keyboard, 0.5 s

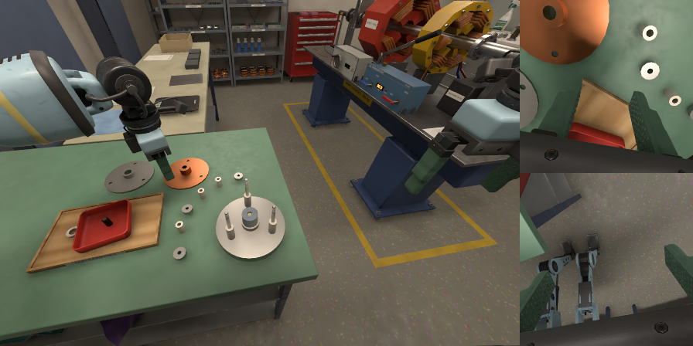R 292 216 196, 0 100 -1, 100 0 3, 110. L -237 335 354, 0 100 0, 56 0 -83, 48. Base. Camera 448, 0 70 71, 100 0 0

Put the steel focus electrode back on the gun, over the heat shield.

L> a105 f32 w48 e2
